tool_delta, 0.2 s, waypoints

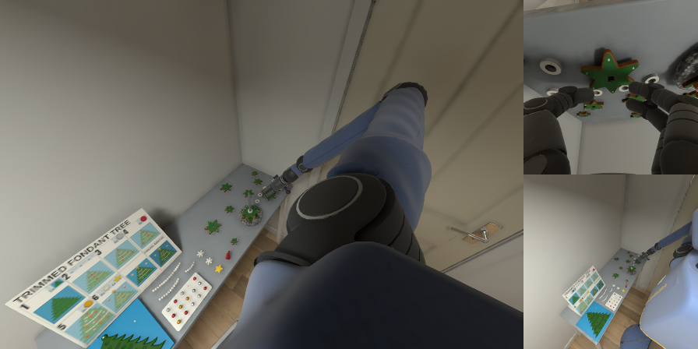R 43 853 761, -46 84 29, -67 -11 -74, 51, tips 0 -37 161, 15 36 163, -15 36 164. Base. Head -55 43. Camera 899, 0 68 73, 100 0 0

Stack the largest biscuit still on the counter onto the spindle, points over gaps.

R501500500500499500501t500500500i500500500m500500500 B500500500
